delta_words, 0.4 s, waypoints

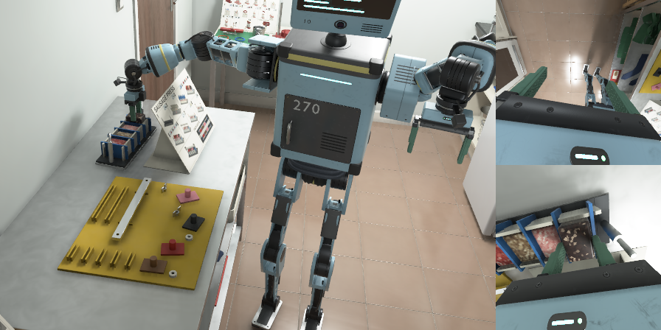R -406 1024 1953, 1 100 1, 20 -1 98, 51. L 513 623 1090, 0 100 0, -95 0 33, 110. Base. Camera 1130, 4 54 84, 100 -7 0

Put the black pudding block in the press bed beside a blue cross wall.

R down 8 tipaway 0 close 4 L down 1 tipaway 0 B500500500
